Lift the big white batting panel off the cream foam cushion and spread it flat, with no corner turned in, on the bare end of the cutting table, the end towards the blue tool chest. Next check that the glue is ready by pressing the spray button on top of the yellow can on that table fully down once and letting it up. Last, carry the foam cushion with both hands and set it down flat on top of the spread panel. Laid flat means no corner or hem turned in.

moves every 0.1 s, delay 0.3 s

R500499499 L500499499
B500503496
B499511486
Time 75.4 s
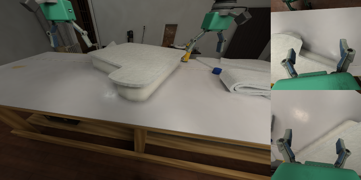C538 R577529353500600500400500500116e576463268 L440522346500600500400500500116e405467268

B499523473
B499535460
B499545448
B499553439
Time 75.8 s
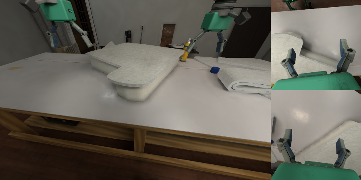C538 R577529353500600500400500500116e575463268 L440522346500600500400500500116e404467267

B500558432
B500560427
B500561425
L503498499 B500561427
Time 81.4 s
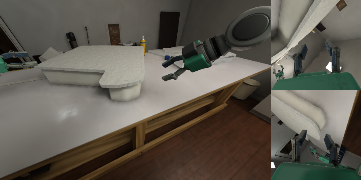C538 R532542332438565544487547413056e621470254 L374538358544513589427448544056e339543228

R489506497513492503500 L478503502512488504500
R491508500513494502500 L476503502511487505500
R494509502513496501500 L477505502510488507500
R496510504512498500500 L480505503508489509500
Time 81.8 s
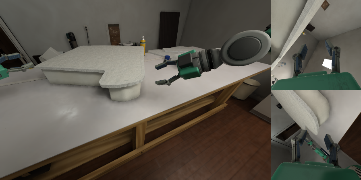C538 R525545329427552544498563422056e625477260 L364540360529496596423440521056e339551224

R496509505513499499500 L487507504504491512500
R496509505513499498500 L493509505500493514500
R496509504514500498500 L497511507497494516500
R497509504514500498500 L501513508495495517500
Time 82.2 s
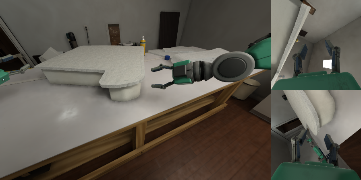C538 R522549331424543549501576436056e622477265 L354543362513486598429430499056e340558224

R497509505514501498500 L503513508494496517500
R497509505513501498500 L503512508494497517500
R497509504513502498500 L502511508494499517500
R497508504513503498500 L502512507495500518500
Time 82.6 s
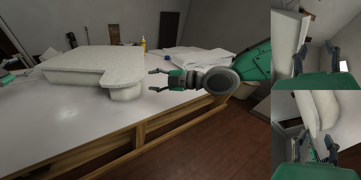C538 R520554334426533558504589455056e607472271 L353550366508494600451413499056e339545228

R497508504513504497500 L502511506495500518500
R497507504512504497500e473507517 L502511506494501517500e502484513
R497507504511503498500e477510518 L502509507494501517500
R497507503511503498500e477510517 L502510506495501516500
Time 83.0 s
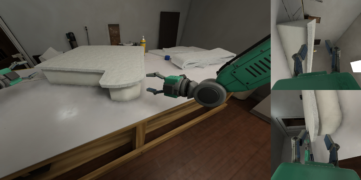C538 R518558336428525565507595471056e597472276 L353556369507503600472404505056e339539232

R498505502509503499500 L502506504497501512500
R499502501505502499500 L501504501498501507500
R500500500 L501499499499500504500
R501499499501500500500 L502497498
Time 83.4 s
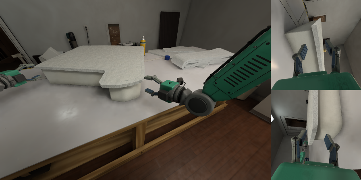C538 R517562338433516572509599486056e587475283 L354561373507512599496401512056e341532237

hold
hold
hold
hold
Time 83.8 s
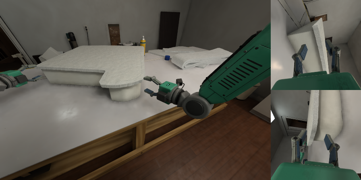C538 R516562338433514573510599490056e584477285 L354562373507513599501401513056e341529239

hold
R502497498 L502495497
L502495496
hold
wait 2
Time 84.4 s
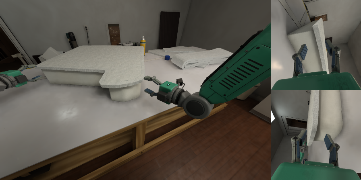C538 R517562338433514573510599489056e585476284 L354562373507514599501401514056e341529239

R498499501 L502497501
R496499504 L502497505
R492499508 L501497511
R489499511500501501500 L501498516499501500500
R487498513 L502497519
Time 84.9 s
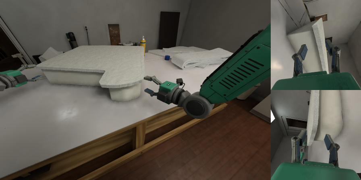C538 R516562338433514573510599489056e584476285 L354562373507513599501401513056e341529239

R487498513 L502498520
R487499513 L503497519
R489499511 L503497517
R492498508500501500500 L502497512500500500500
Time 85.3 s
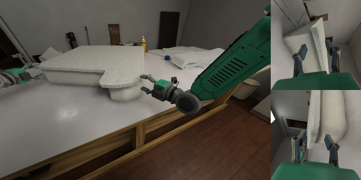C538 R511562343434514574509599489056e580478286 L354562380508514599501401514056e343527246

R495498505 L502497507
L502497503
hold
hold
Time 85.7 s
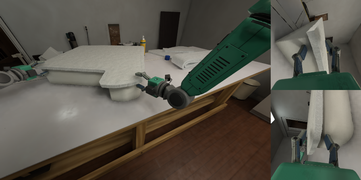C538 R506562348434514574509599489056e576479287 L354562388508515599501401515056e346527253

hold
R500499500501500500460 L503497500501500500460
R500499500501500500460 L503497500501500500460
R501499500500500500460 L503498500501500500460
L503497500501500500460
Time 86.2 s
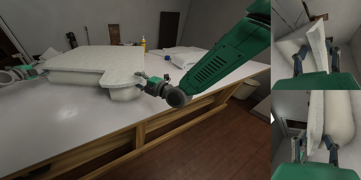C538 R506562349434514574509599489056e575479288 L354562389508515599501401515056e346527255

R501498500500500501460 L502497499500500500472
R500497500501500501473
R500498500 L502498497
R500499500500500500500
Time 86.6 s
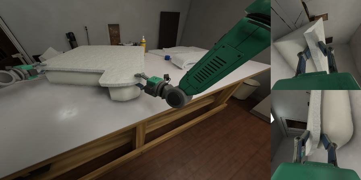C538 R506562349434514574509599489027e575479288 L354562390508514599501401514017e346527255

hold
R501499499
hold
hold
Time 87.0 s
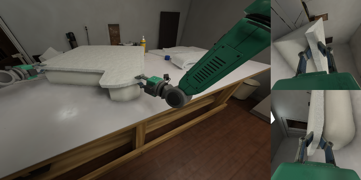C538 R505562349434514574509599490009e575479288 L354562389508514599500401514010e346527255

R501492501 L501492499
R500482504e506492492 L500483500
R498469508499499500500 L500471500500498501500
R498459512498499501500 L500462501499498500500
R498452513498499501500 L499454502499498500500
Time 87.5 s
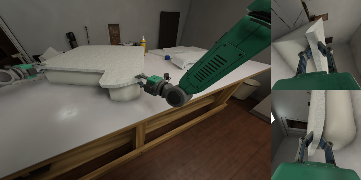C538 R505560350434514574509599490008e575479287 L354560390508515599501401515010e346527255

R497450514498499501500 L498454502499497500500
R497450515e513488483 L498453502499497500500
R497450516498499501500 L497454503499497500500
R496453519497499501500 L497457504498497500500
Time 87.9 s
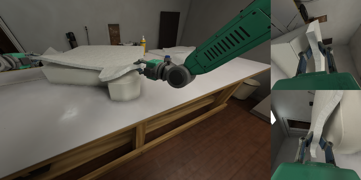C538 R504542355433515573508599487008e580471279 L353544391506516599501401516010e349517254

R494456523497499501500 L496460505498497500500
R492461529497498502500 L495464506498497500500
R491464534497498502500 L493467507498496500500
R491466537497498502500 L493468508497495500500
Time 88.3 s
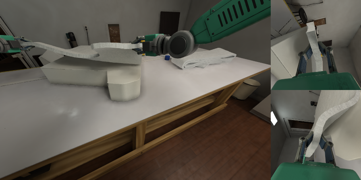C538 R501522364432517571508598484008e587467272 L351526393502518598500402518010e355503255

R491466537497498502500 L494468508497495500500
R492465537497498502500 L494467508497495500500
R491466537497499502500 L493469508497495500500
R492467536497499502500 L493470507497496500500
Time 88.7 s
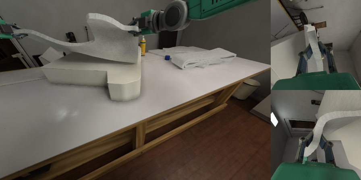C538 R497507379429519568506598480008e591473279 L348512397496521598499402521010e361495259

R492470532497498502500e471533529 L494473506498496500500
R494478523e470524520 L496478504499497500500
R496485514499499501500 L498485501499498500500e509500512
R499492506 L499491498e506501508
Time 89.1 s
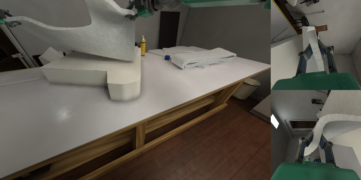C538 R493493395427521565505597475008e589489294 L344500401490525596498403525010e368490264

L502495498e503502506
R501498497 Le501504506
hold
hold
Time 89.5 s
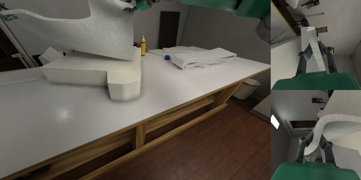C538 R491488402426521564505596474008e581495299 L343495402488526596498403526010e372489267

hold
hold
R501498497
hold
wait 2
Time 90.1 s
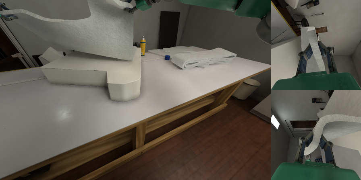C538 R491488401426521564505596474008e581495299 L343495402488526596498403526010e372489267

R502499498
hold
B499503500
B496508501
B493515502
B489521504
B486528505
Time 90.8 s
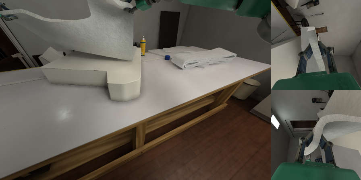C538 R491488401426521564504596474008e581495299 L343495402488526596498403526010e371489267

R496498497499501500500 B483533505
B480539505
B477543507
L499498497500500499500 B475547508
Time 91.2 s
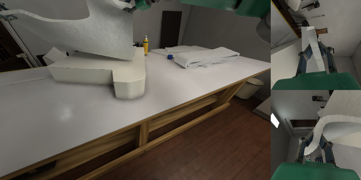C538 R490488401426521564504596474008e579495299 L343495402488526596498403526010e370489267

B473551508
B471556509
B470559510
B469561510
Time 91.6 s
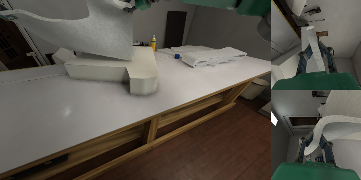C538 R490487401426521564504596473008e579494299 L343495402488526596498403526010e370489267

B468563510
B467564510
B466564510
B466564510
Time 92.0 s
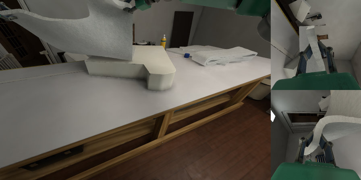C538 R491487401426521564504596473008e580494299 L343495402488526596498403526010e371489267

R502498497 B467562510
B468561510
B469559510
R503499498501499500500 B471557509
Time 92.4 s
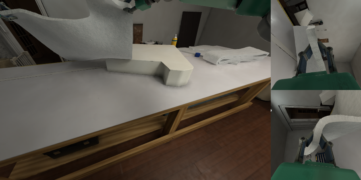C538 R491487401426521564504596473008e580494299 L343495402488526596497403526010e371489267

B473553509
B475549508
R503498498 B477544507
B480539506
